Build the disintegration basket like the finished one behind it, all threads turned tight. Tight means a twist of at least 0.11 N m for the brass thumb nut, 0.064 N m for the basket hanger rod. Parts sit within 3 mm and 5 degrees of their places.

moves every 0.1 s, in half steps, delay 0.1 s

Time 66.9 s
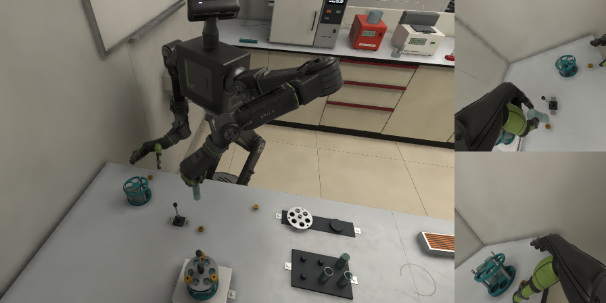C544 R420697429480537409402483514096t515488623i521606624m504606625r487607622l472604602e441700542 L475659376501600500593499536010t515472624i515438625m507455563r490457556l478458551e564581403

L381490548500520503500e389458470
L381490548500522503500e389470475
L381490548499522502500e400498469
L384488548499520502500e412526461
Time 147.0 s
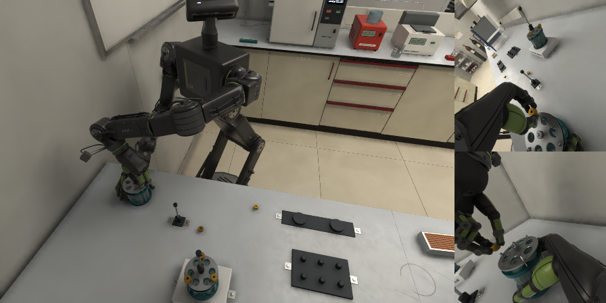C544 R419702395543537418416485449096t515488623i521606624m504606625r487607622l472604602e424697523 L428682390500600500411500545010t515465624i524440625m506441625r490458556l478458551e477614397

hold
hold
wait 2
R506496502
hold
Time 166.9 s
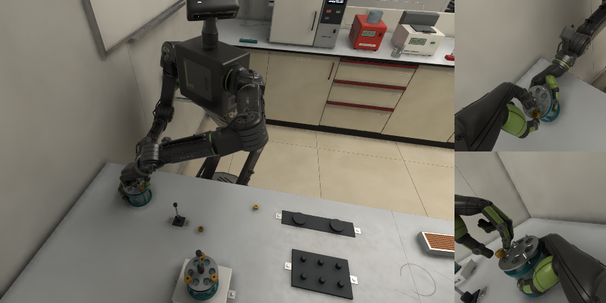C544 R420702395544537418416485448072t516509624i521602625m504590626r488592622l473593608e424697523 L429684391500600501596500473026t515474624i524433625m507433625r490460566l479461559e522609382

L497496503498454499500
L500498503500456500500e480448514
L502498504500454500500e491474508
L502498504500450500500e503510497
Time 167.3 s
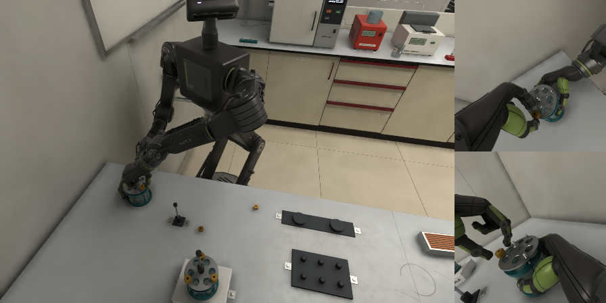C544 R420702395544537418416485448072t515509624i521602625m504590626r488592622l473593608e424697523 L429684391501600500600499507026t515474624i524433625m507433625r490460566l479461559e519598384

L502498501500444500500
L498496499502440501500
L497496500500436500500
L499498502500414500500
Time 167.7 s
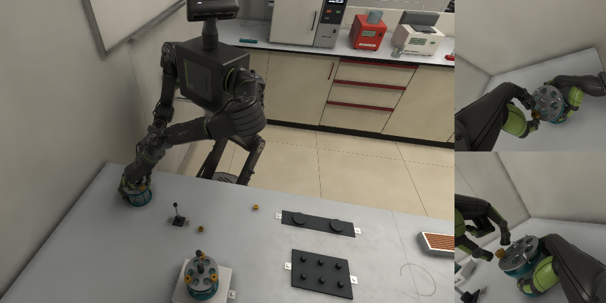C544 R420702395544537418416485448072t515509624i521602625m504590626r488592622l473593608e424697523 L429684390501600500587499549026t515474624i524433625m507433625r490460566l479461559e517603383

L500498503500394500500e424508511
L500498503500386500500
L500500503500386500500e403506527
L502504504500384500500
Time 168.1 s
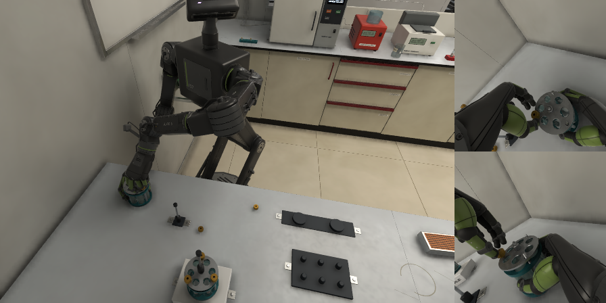C544 R420702395544537418416485448072t515509624i521602625m504590626r488592622l473593608e424697523 L429684390500600501523499597026t515474624i524433625m507433625r490460566l479461559e500605387

L502502504498388499500e413520533
L503502505501408498500
L502502504501428498500
L503506503501450498500
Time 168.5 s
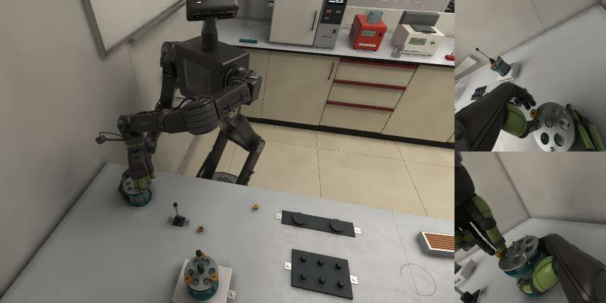C544 R420702395544537418416486448072t516509624i521602625m504590626r488592622l473593608e424697523 L429685390500600500454500589026t515474624i524433625m507433625r490460566l479461559e485610392

L503506503500470500500
L503502503500486500500
hold
L500498500
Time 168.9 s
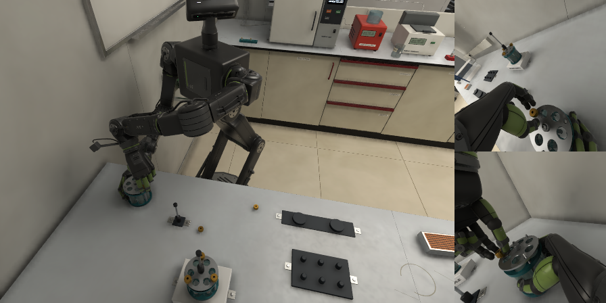C544 R420702395544537418416485448072t515509624i521602625m504590626r488592622l473593608e424697523 L429686390500600500442500581026t515474624i524433625m507433625r490460566l479461559e483612393

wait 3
Ri501490503
Lt500496500i500505500m499506500
L502500501
Lt500496500i500505500m500506500
L503500500500502500500t500496500i500505500m500505500
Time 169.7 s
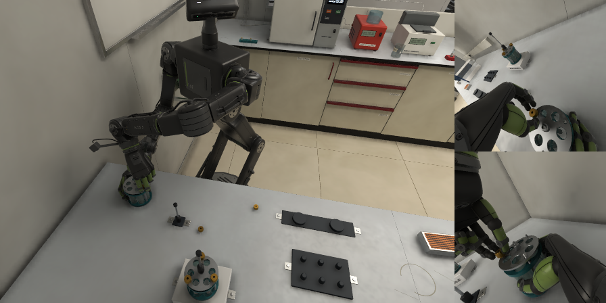C544 R420702395544537418416486448072t515509624i521603625m504590626r488592622l473593608e424697523 L429686390500600500442500581018t515470624i524437625m506438626r490460566l479461559e483612393

hold
L502498501500504500500t500499500
L499498502500512500500t500496499i499502499m500502499
L500498500500526500500t501490497i499504498m500504497r500500497l500500498e512488495
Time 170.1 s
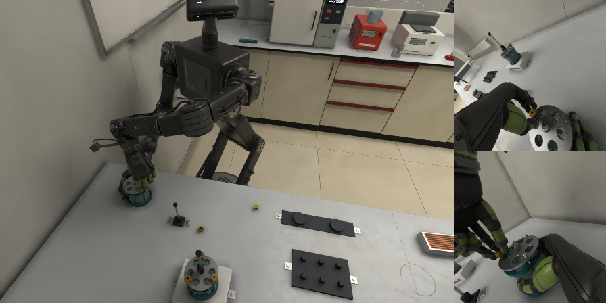C544 R420702395544537418416486448072t515509624i521603625m504590626r488592622l473593608e424697523 L429686390500600500444500583013t515469625i524440626m506441626r490460566l479461559e484612393

L502498501500542500500t501486495i498506497m500507496
L502498501500560500500t501487496m500506497r500500497l500500497
L500496500499578502500i499506498m500506498r500500497e547478480
L498496499499592502500r500500497l501500498
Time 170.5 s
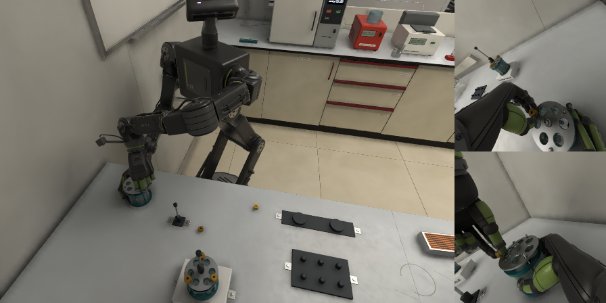C544 R419702395544537418416486448072t516509624i521603625m504590626r487592622l473593608e424697523 L429686390500600500479500598010t516467624i523441625m506442625r490460563l479460557e491608390

Rt497526497 L498496499500602500500t499488496r500500497l501499498e576478473
L500496500500606500500t499487496r500500497l501499498
L499496502499608502500e589494477
L499498502499606502500i499505499r500499497l500500498
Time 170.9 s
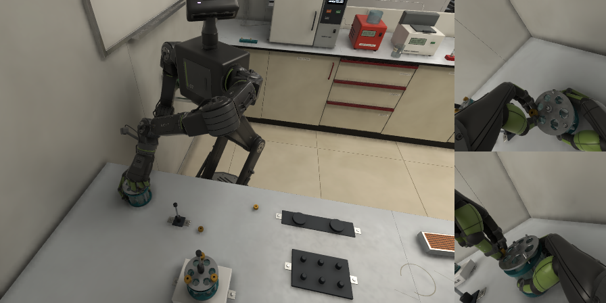C544 R419702395543537418415486449072t516509624i521603625m504590626r487592622l473593608e424697523 L429686390501600500554499584010t516467624i524442625m506442625r490459559l479460554e509604384

L500498503500598500500e563492491
L500496503502576501500l500500498
L499498502502558501500e510472506
L497498503500550500500r499499499l500499499
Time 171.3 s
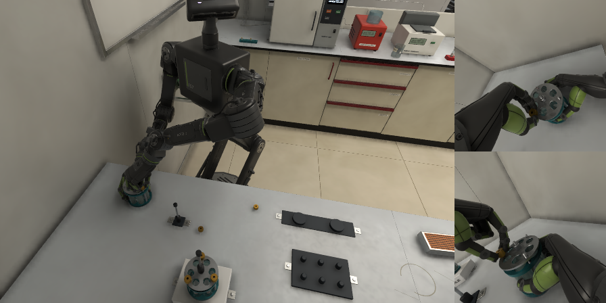C544 R419702395543537418415486449072t516509624i521603625m504590626r487592622l473593608e424697523 L429687390500600501594499534010t516467624i524442625m506442625r491459557l479460552e518601383

L499496504500548500500
L499496502499544502500e500500500
L497498500499542502500e516538488
L499498502500542500500e524566481
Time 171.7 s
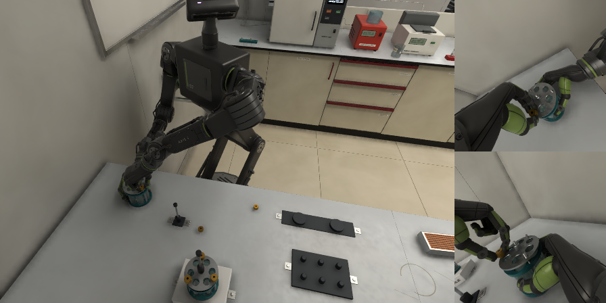C544 R419702395543537418415486449072t516509624i520603625m504590626r487592622l473593608e424697523 L429686390500600500600500500010t516467624i524442625m506443625r490458556l478459551e519601383

L500498503500542500500
L500498503500542500500
L500498503500554500500
L500498503500570500500
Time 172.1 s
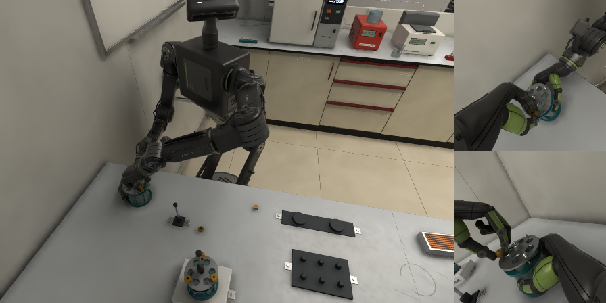C544 R419702395543537418415486449072t516509624i520603625m504590626r487592622l473593608e424697523 L429686390500600500595500468010t516467624i524442625m506443625r490458556l478459551e521614381

L502498504500580500500
L500498506500594500500e435540507
L500498506500604500500
L500498506498608499500
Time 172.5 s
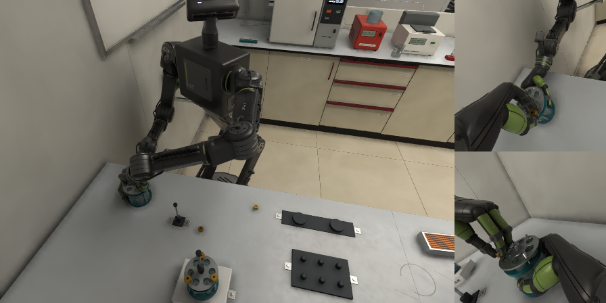C544 R419702395543537418415486449072t516509624i520603625m504590626r487592622l473593608e424697523 L429686390500600500557500418010t516467624i524442625m506443625r490458556l478459551e509623382

Rt496526497 L502500507498610499500e388510535
L502500507498610499500t498487496r500499499
L503498505498610499500
L503500505500610497500
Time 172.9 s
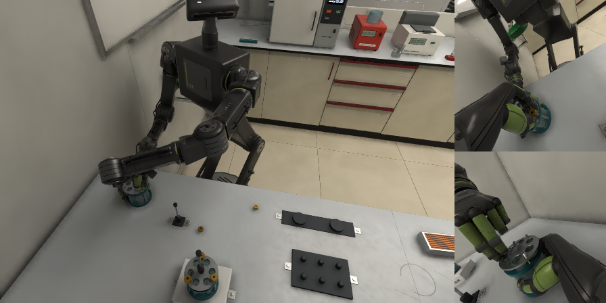C544 R419702395543537418415486449072t516509624i520603625m504590626r487592622l473593608e424697523 L429686390498600500479500402010t516467624i524442625m506443625r490458556l478459551e487625390

L503500505498606496500e423492552
L505498504497594497500
L505498504497580497500
L503498503500560497500
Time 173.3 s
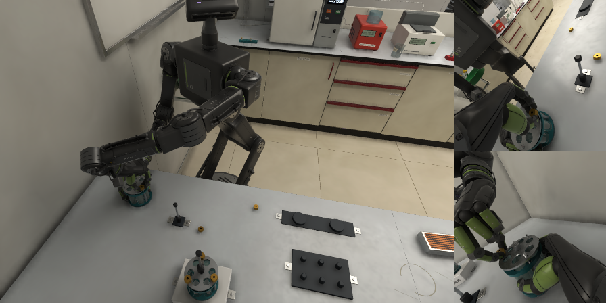C544 R419702395544537418415486449072t516509624i521603625m504590626r487592622l473593608e424698523 L429686390499600501419499442010t516467624i524442625m507442625r490457556l478459551e476623398

L503498503500542497500
L503498503498522499500
hold
hold
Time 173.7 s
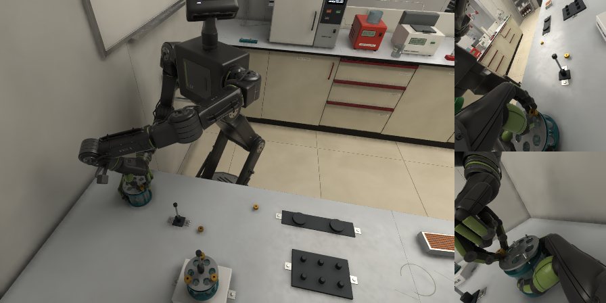C544 R420702395544537418415485449072t515509624i521603625m504590626r487592622l473593608e424698523 L429686390500600501406500465010t516467624i524442625m507442625r490457556l478459551e475622399

L503498503498500499500
Lt497488496
L503500503
hold
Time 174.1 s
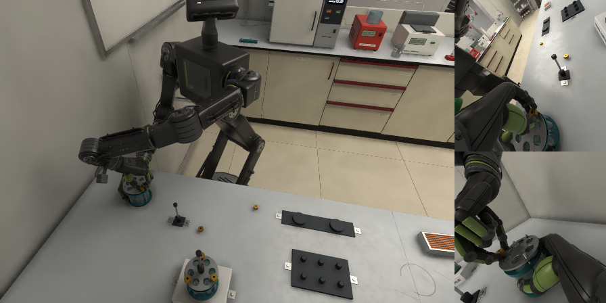C544 R420702395544537418416485449072t515509624i521603625m504590626r487592622l473593608e424698523 L429686390500600500406500465010t515467624i524442625m507442625r490457556l478459551e474622399

hold
L503500503
hold
hold
L503496503500494500500t499493498i499503499m500503499
